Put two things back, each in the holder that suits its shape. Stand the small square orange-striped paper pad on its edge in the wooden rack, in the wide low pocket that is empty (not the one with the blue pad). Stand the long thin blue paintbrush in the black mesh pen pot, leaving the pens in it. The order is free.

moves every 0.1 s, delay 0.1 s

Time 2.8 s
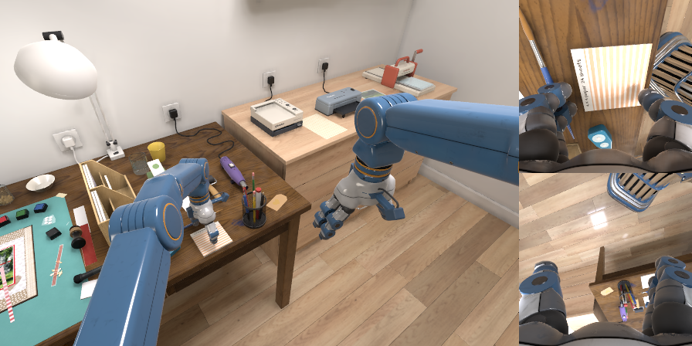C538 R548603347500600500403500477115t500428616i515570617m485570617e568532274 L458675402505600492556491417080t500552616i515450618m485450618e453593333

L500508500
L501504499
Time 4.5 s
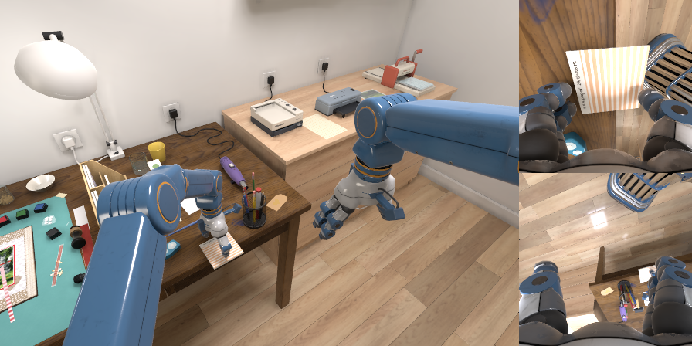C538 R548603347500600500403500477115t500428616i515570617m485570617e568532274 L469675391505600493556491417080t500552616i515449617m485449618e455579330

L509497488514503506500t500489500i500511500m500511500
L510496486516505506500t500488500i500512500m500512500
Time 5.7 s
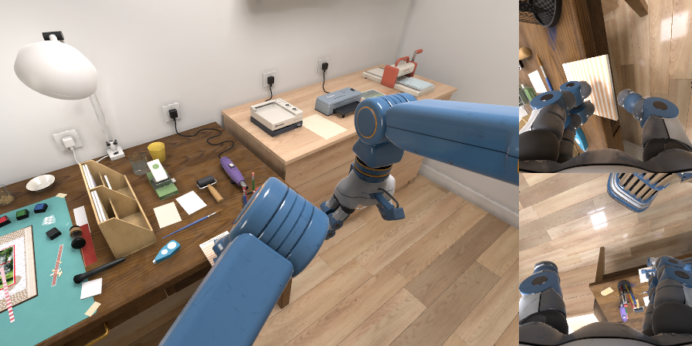C538 R548603347500600500403500477115t500428616i515570617m485570617e568532275 L479677376485582556535557426029t500526615i515474617m485475617e510569308

L503506496516504507500m500501500
L501506497517504506500t500498499i500502499m500502499
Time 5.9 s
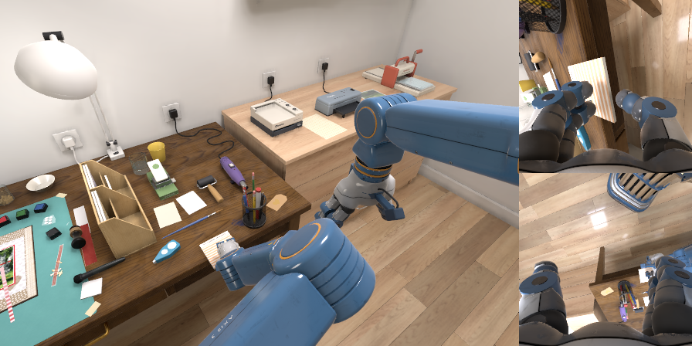C538 R548603347500600500403500477115t500428616i515570617m485570617e568532275 L480678375484574566530567432025t500524615i515476617m485477617e523580301

L500507499517504506500t500500501i500501501m500500501
L498507502516504507500t500498500i500501500m500501500e515558473
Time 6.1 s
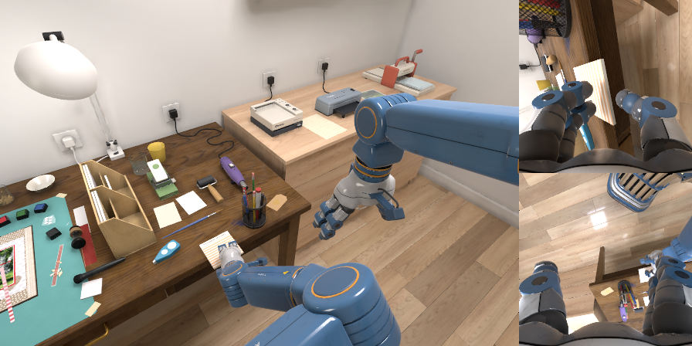C538 R548603347500600500403500477115t500428616i515570617m485570617e568532275 L480679375483564575524577441026t500524615i515476617m485477617e531593293

L496507505516504507500t500496499i500503499m500503499e506552480
L495507507516505506500t500499500i500501500m500502500e500549485
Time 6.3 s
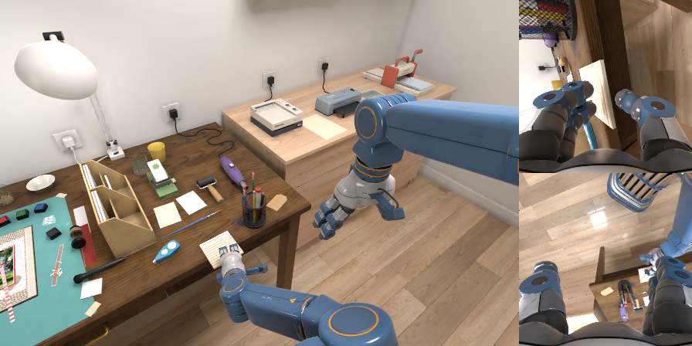C538 R548603347500600500403500477115t500428616i515570617m485570617e568532275 L480681375482553583518585450024t500524615i515477617m485477617e535606287

L494506508516505506500t500499500i500501500m500501500e495541493
L493504509516504506500t500497499i500503499m500503499e490525508
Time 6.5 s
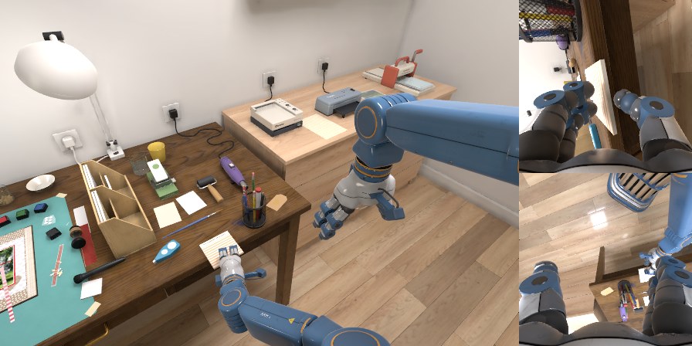C538 R548603347500600500403500477115t500428616i515570617m485570617e568532274 L479682377483541589512591460021t500522615i515478616m485479617e535617284

L492502510515504506500t500501500i500499500m500499500e487513518
L494500506509502504500t500498499i500501499m500502499e491505514
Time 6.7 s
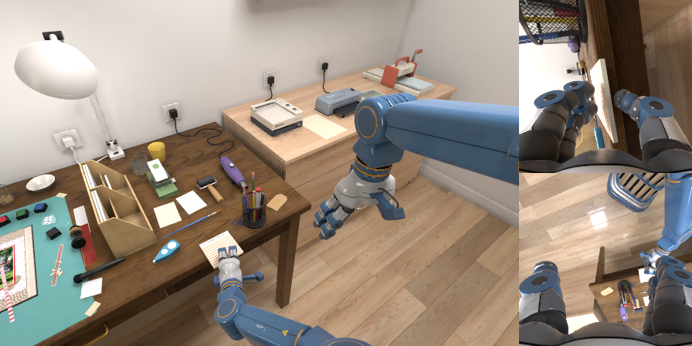C538 R548603347500600500403500477115t500428616i515570617m485570617e568532275 L477683379485529594507596471021t500522615i515478617m485479617e533623285

L497500501t500502501i500500501m500499501
L500500500501500500500i500500501
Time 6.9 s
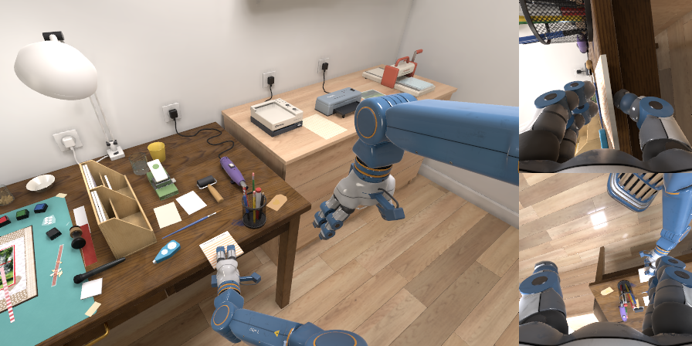C538 R548603347500600500403500477115t500428616i515570617m485570617e568532274 L476684380485522597503598479020t500521615i515478616m485479616e531624288

hold
hold
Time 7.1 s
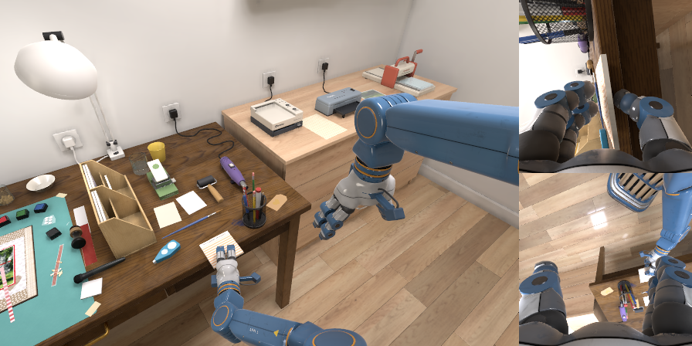C538 R548603347500600500403500477115t500428616i515570617m485570617e568532275 L476683381486521597503598479020t500522615i515478617m485479617e530624289

Lt500498500i500502500m500502500
L500499499t500496500i500505500m500505500
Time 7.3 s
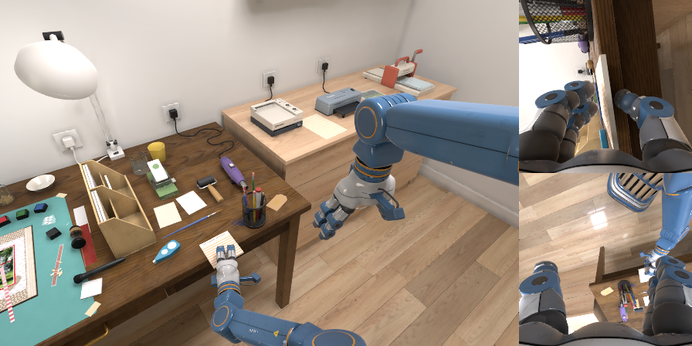C538 R548603347500600500403500477115t500428616i515570617m485570617e568532274 L476684381486521597503598480021t500522615i515478617m485478617e530625289

hold
Lt500496500i500505500m500505500
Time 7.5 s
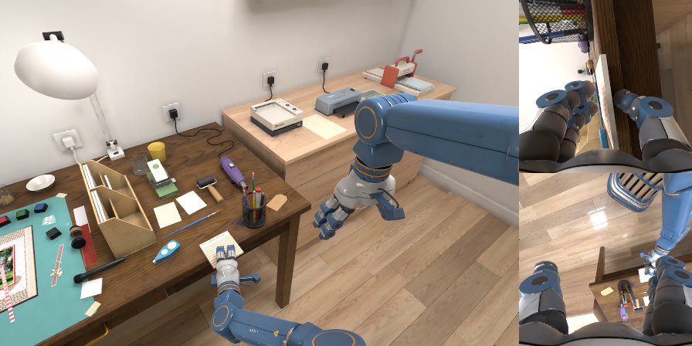C538 R548603347500600500403500477115t500428616i515570617m485570617e568532274 L476683381485521597503598479019t500521616i515480617m485480617e530625289

Lt500496500i500505500m500505500
Lt500496500i500505500m500506501
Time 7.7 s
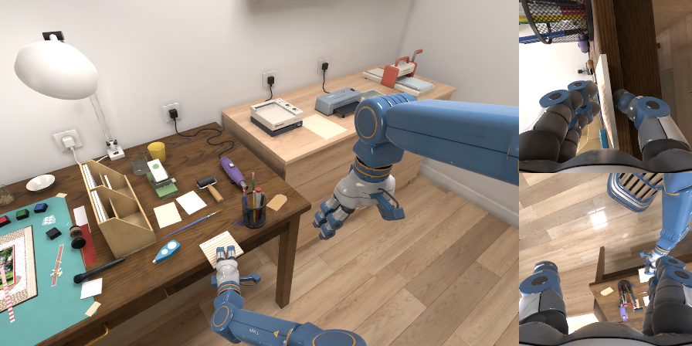C538 R548603347500600500403500477115t500428616i515570617m485570617e568532274 L476683380485521597503598479014t500519616i515482617m485482618e530625288

Lt500496501i500507503m500507503
Lt500496500i500507502m500507501
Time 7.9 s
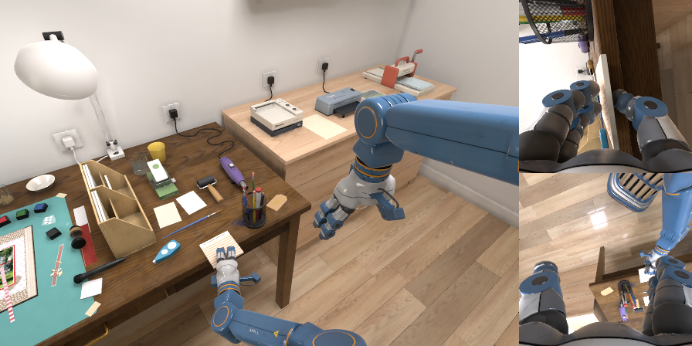C538 R548603347500600500403500477115t500428616i515570617m485570617e568532274 L476683380485521597503598479010t500517616i515485618m485485618e530625289

Lt500495500i500508500m500508499
Lt500499499i500507498m500506498
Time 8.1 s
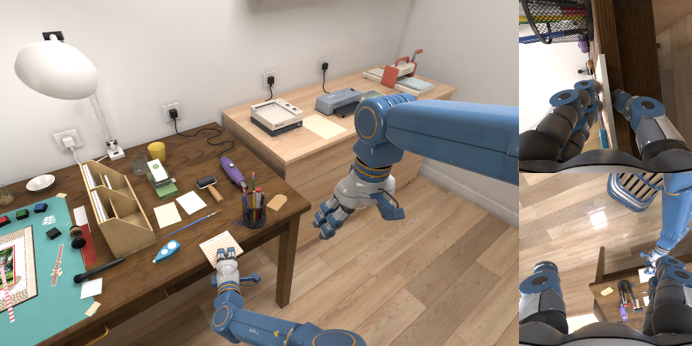C538 R548603347500600500403500477115t500428616i515570617m485570617e568532274 L476683380485521597503598479006t500515616i515486621m485486622e530625288

Lt500496497i500505497m500504498
Lt500492495i500506496m500505497
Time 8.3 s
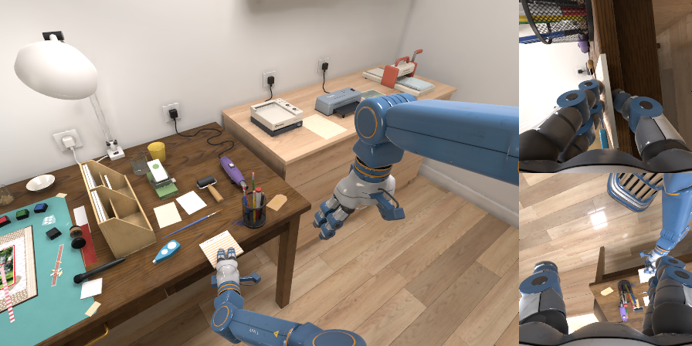C538 R548603347500600500403500477115t500428616i515570617m485570617e568532274 L476683380485521597503598480004t500515617i515489621m485489621e530625289

L500498500t500490494i500506496m500507496
L499489500e501486506
